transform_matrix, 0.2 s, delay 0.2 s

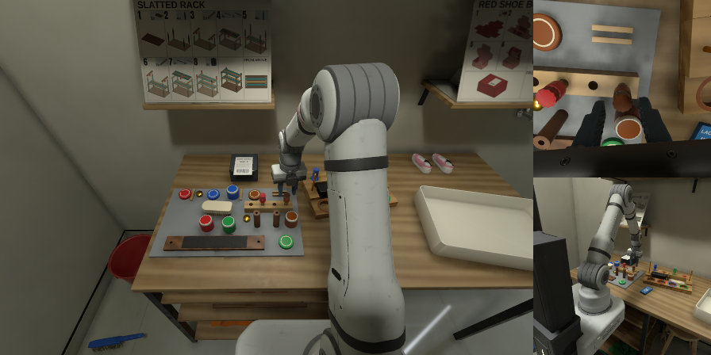R 574 75 111, 0 0 -100, 17 -99 0, 38. Base. Head 0 44. Camera 5 150 733, 72 0 -69, 0 -100 0
matrix: 0.986 0.165 -0.001 0.574 0.165 -0.986 -0.003 0.075 -0.002 0.003 -1.000 0.111; gripper: 0.038
base: 0.000 0.000 0.000
head: 0.000 0.767

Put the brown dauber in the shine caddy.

matrix: 0.986 0.165 0.000 0.576 0.165 -0.986 -0.003 0.075 -0.001 0.003 -1.000 0.081
